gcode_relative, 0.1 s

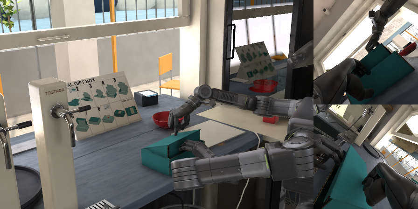R 576 -102 107, 14 25 -96, 45 85 28, 0, tips 21 44 80, 17 50 125, 6 43 74, -10 40 66, -22 39 60. L 473 -14 59, 85 -19 -50, -48 16 -86, 52, tips 15 -13 124, 21 -80 125, 4 -80 125, -12 -81 122, -28 -83 109. Base. Camera -116 1232 729, 48 -82 -31, -86 -50 -2

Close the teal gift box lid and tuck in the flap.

T1 G91 G1 X-0.4 Y0.2 Z-0.8
T2 G91 G1 X-3.3 Y0.6 Z0.4 A0.0 B0.0 C0.0 S55.2
